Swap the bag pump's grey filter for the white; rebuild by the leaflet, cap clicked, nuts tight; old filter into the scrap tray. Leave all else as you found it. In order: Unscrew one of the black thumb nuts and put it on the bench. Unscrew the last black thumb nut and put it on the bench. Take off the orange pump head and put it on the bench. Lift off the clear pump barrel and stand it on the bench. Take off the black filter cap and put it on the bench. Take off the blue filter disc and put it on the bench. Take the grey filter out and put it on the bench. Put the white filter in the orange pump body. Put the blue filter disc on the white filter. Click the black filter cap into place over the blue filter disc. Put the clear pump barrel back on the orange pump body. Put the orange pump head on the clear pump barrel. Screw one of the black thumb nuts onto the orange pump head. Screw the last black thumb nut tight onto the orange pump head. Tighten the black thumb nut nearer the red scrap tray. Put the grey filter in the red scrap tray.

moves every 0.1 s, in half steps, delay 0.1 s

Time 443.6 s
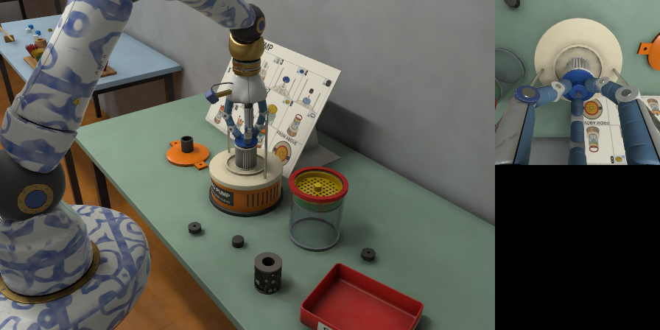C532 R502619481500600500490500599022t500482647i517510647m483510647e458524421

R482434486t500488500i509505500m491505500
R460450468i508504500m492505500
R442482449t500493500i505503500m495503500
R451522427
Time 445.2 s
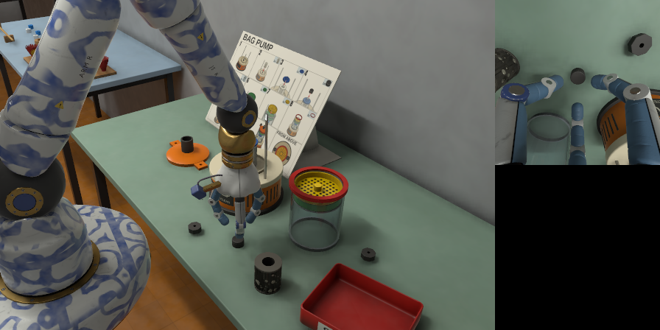C532 R498648435500600500490500599042t500471647i525514647m475515647e460520407

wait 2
R500500500
R500506500
R500514500
R500528500
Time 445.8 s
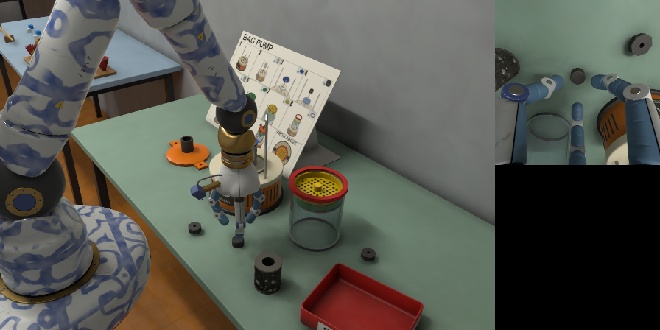C532 R498649435500600500490500599042t500471647i525514647m475515647e461521408

R500542500
R500544500t500506500i495497500m505497500
R500534500
R500518500t500506500i495497500
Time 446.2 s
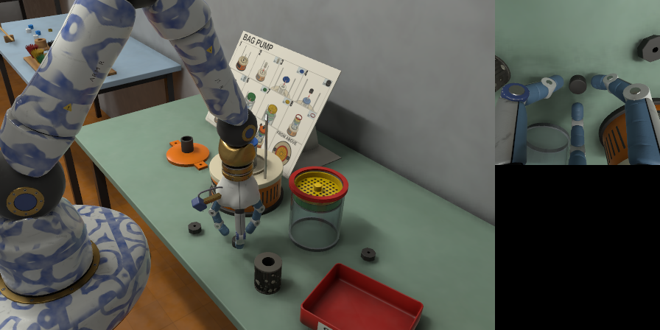C532 R498657435499600500490500599038t500474647i523513647m477513647e466525411

R500506500t500506500i495497500m505497500
Rt500506500i495497500m505497500
Rt500506500i495497500m505497500
R500500500t500506500i495497500m505497500
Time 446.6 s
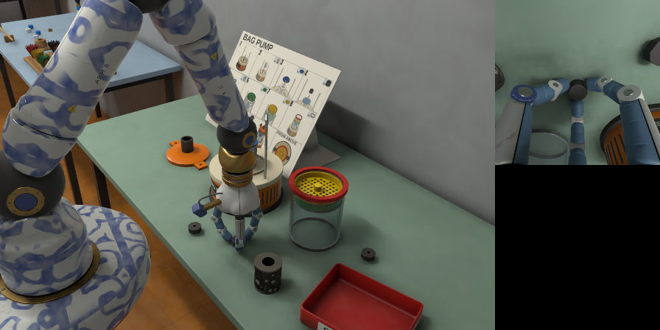C532 R498659435500600500490500599024t500481647i518510647m482510647e467525412

Rt500503498i496498498m504498498
Rt500507496i491495495m509495495
Rt500510494i486492491m514492492
Rt500511495i485492492m514492492
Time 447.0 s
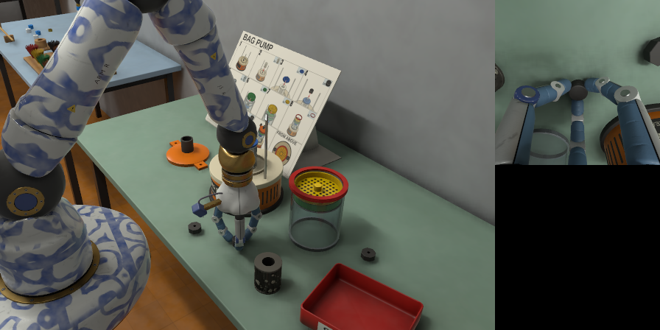C532 R498659436500600500490500599021t500482647i517509647m483510647e467525412

hold
Ri486493493
R500492500
R500478500
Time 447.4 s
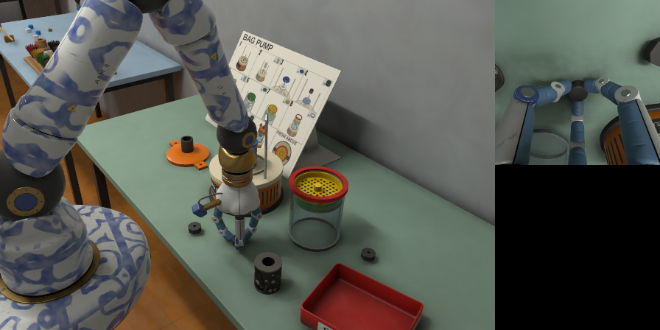C532 R498659436500600500490500599020t500483646i516509646m484509646e467525411

R498456511
R492432531
R487416552
R482408567
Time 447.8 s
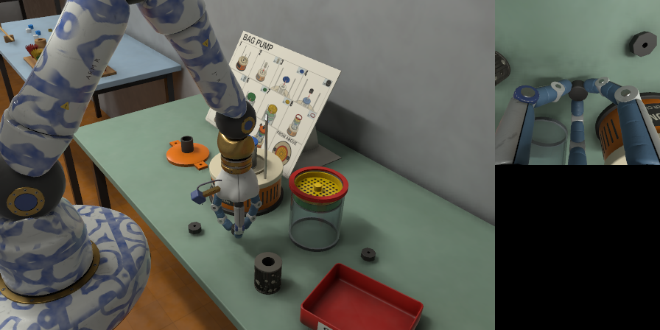C532 R497648440500600500490500599020t500483646i516509646m484509646e458519409

R480406578
R478406583
R481406584
R488406586
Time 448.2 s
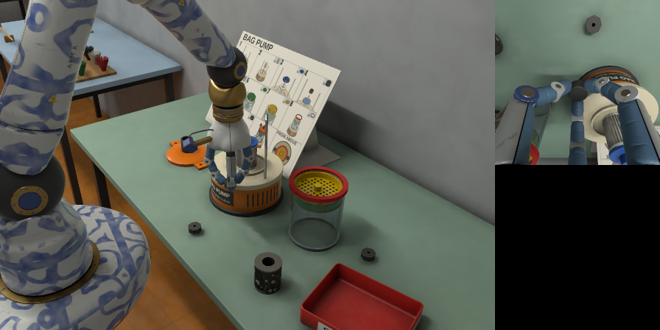C532 R493628456500600500490500599020t500483646i516509646m484509646e448515409

R500416585
R520432587
R540456577
R556484562
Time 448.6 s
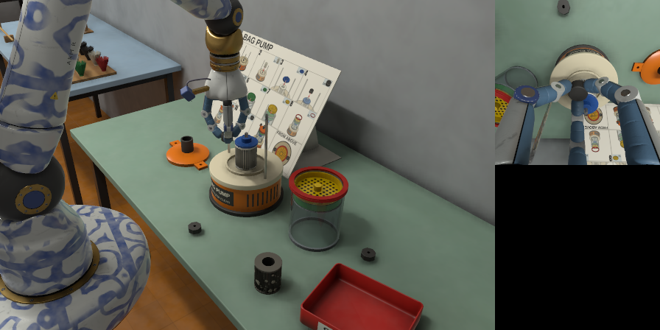C532 R494611473500600500490500599020t500483646i516509646m484509646e450518415

R552508540
R534522521
R514522508
hold
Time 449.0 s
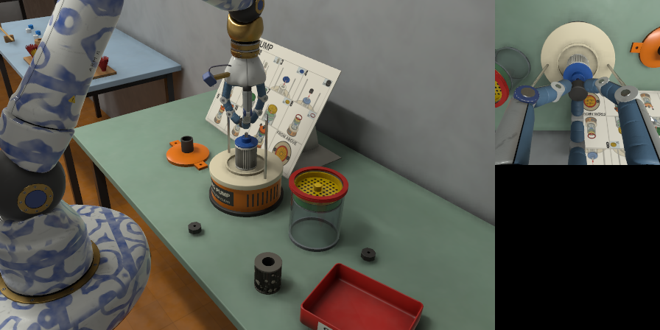C532 R502613481499600499490500599020t500483646i516509646m484509646e457523420

hold
hold
Rt500513494i483491491m517491491
R500504500t500520489i474486483m526485483
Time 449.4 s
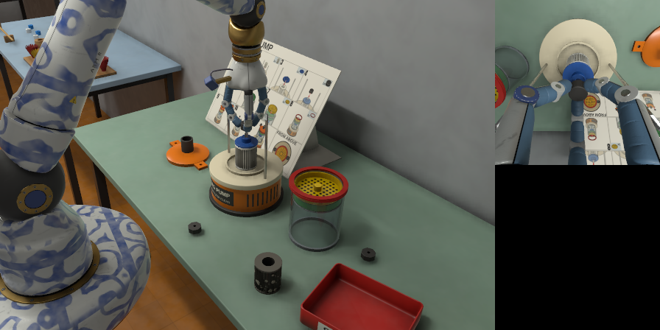C532 R502613481500600500490500599020t500483646i516509646m484509646e457523420

R500506500t500524486i470484478m530483478
R502508499
R502506499i470484478
R500508500
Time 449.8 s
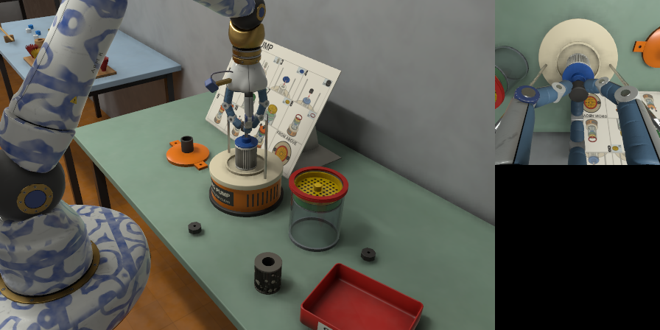C532 R503615481500600500490500599018t500484645i516509646m484508646e457523421

R500508500
R500510500
R500510500
R500510500
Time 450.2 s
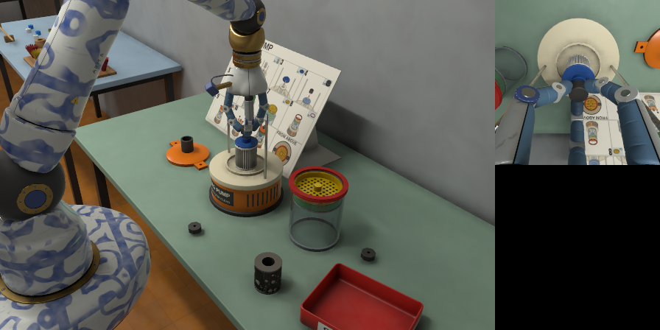C532 R503617481500600500490500599018t500484645i516509646m484508646e458524421

R500508500
R500510500
R500510500
R500510500
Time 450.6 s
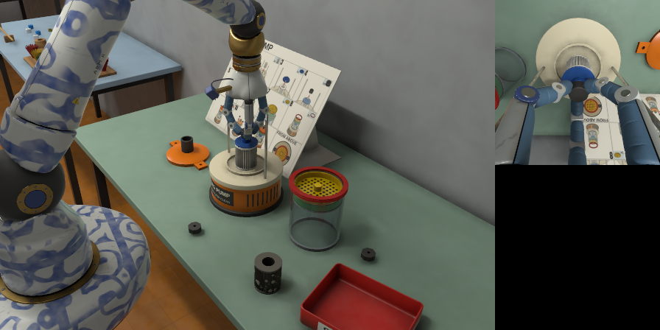C532 R503619481500600500490500599018t500484645i516509646m485508645e458524422

R499512498m530485479
R499512498
R500510500
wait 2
R500502500
R500496500m530486480
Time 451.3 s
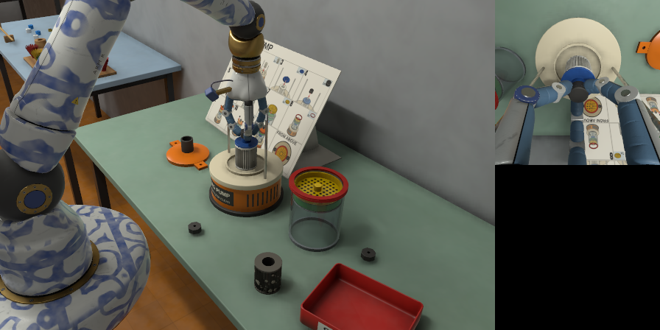C532 R503619481500600500490500599018t500484645i515509646m485508645e458524422

R500494500
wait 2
Rt500512494i483491491m517492491
R500494500t500501500i499500500m501500500
Rt500499500i501500500m499500500
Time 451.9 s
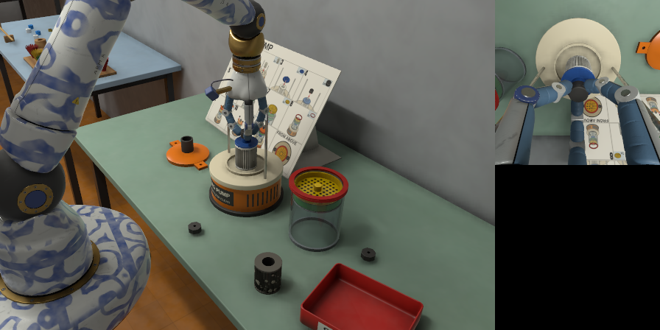C532 R503619481500600500490500599019t500484646i516509646m484509646e458524421

R500494500t500501499i499500499m501500499
R500486500t500501499i499500499m501500499
R500470500t500500499i499500499m500500499
R500438500t500492500i505503500m494503500
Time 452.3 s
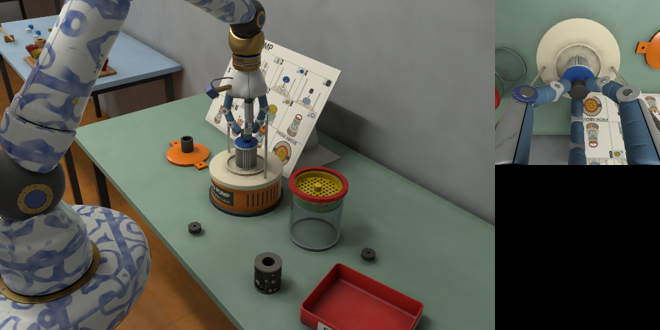C532 R503617481500600500490500599023t500482646i518510647m483510646e457523421

R504412499t500485500i511507500m488507500
R512402487t500481501i515509500m484509501
R527404470502500499500t500481501i517510500m483510501
R550432447t500482500i517510500m483510500
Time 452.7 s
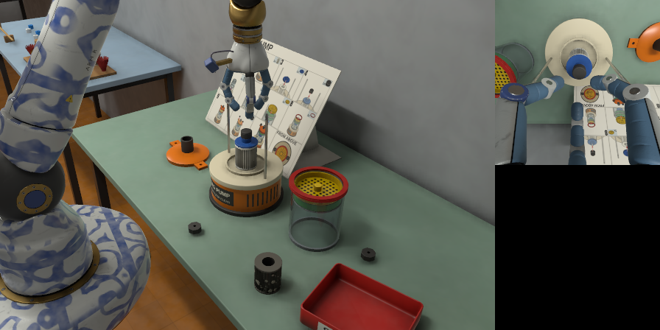C532 R504599479500600500490500599051t500466646i529517646m471516646e454520416

R570466426503500501500t500482500i517510500m483510500
R583494415t500482500i517509500m483510500
R586510410503500501500t500482500i516509500m483510500
R584524411t500482500i516509500m484510500
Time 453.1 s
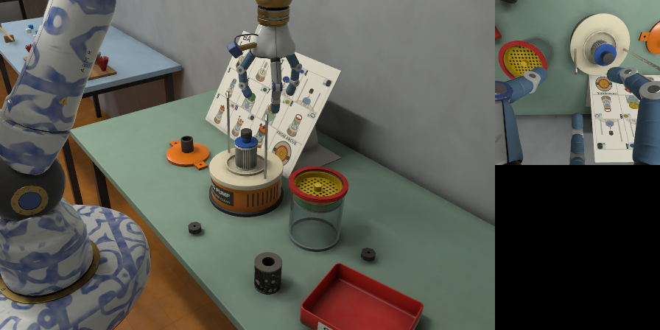C532 R519592464500600503490497599097t500443647i549528647m451528647e459520410

R583536413502500499500t500483500i515509500m486508500
R570560424502500499500t500489500
R554584439e538522492
R536596461e532524501
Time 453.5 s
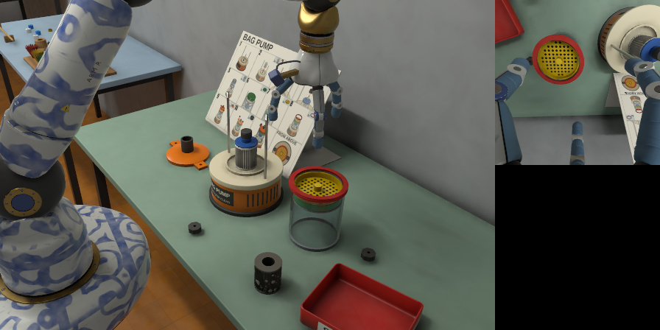C532 R535602447499600505489495599135t500424647i566538647m435537647e467524407

R520594480
R505570492
R501544497
R498520501
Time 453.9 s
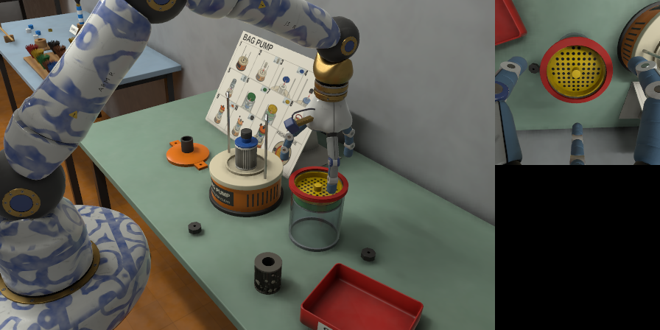C532 R539619443499600505489495599137t500424647i566538647m434538647e472528407

hold
hold
R500500500
R500502500
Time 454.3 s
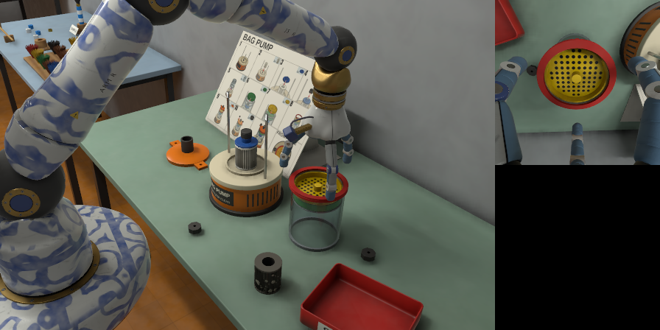C532 R539621443499600505490495599137t500424647i566538647m434538647e472528407

R500514500
R498530501
R497556499
R497574499t500504500i498499500m502499500
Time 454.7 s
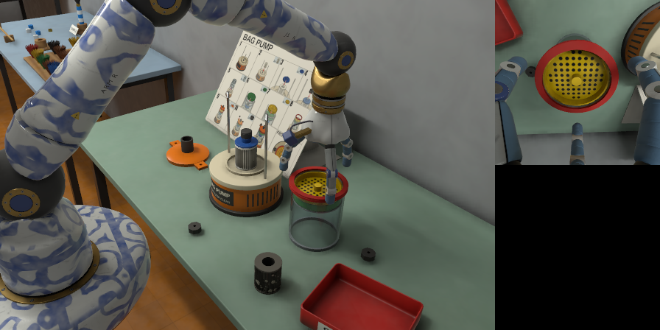C532 R539626444499600505490495599137t500424647i566538647m434538647e474530408

R500564500t500506500i496498500m504498500
R500542500502500499500i496498500
R500520500i496498500m503498500
Rt500501500i497498500m503498500
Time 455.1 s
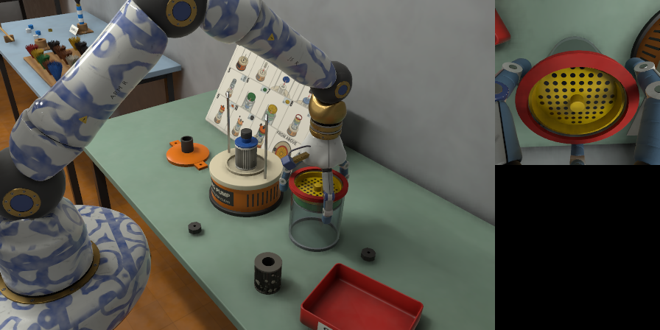C532 R539638443499600505490495599127t500429647i562536647m438536647e478533409

Rt500501500i497498500m503498500
Rt500502500i497498500m503498500
Rt500503500i497498500m503498500
Rt500503500i496498500m504498500
Rt500503500i496498500
Rt500503500i496498500m504498500
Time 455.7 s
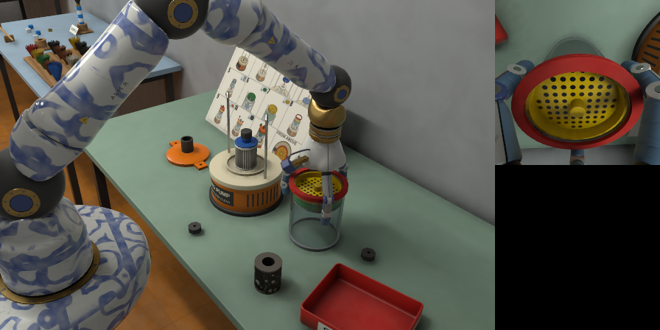C532 R539638444499600505490495599114t500434647i555532647m444532647e478533409

Rt500503500i496498500m504498500
Rt500503500i496498500
Rt500503500i496498500m504498500
Rt500503500i501500500m500501500
Ri495497500m505497500
Rt500509500i487492500m513492500
Rt500515500i478487499m521487499
Rt500516500i478488499m521487499
Rt500516500
hold
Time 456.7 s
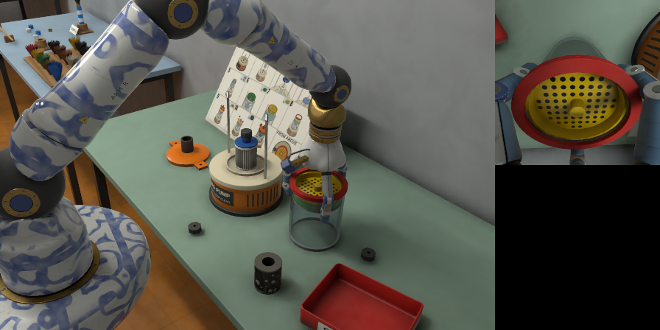C532 R539638444499600505490495599103t500438647i550529647m449529647e478533409

hold
R499486498
R500468500
R500440500
R499414503
R497394503
